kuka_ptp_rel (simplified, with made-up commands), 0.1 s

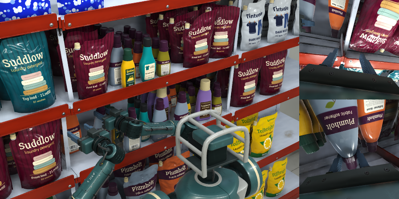R joints 106 -10 -72 78 16 -81 73, 551 168 1245, 98 20 0, -20 98 1, 41. L joints 93 71 -26 132 53 -95 49, 392 346 1294, 98 18 0, -18 98 -1, 66. Torso joints 284. Base. Camera -830 854 2121, 73 -50 -47, -56 -83 0

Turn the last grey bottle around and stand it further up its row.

R: PTP_REL {A1 -0.45, A2 -1.37, A3 -0.31, A4 -4.69, A5 -0.56, A6 3.35, A7 -0.40}
R: GRIP(31.5)
L: PTP_REL {A1 -0.10, A2 0.05, A3 0.01, A4 0.07, A5 -0.02, A6 0.05, A7 0.06}
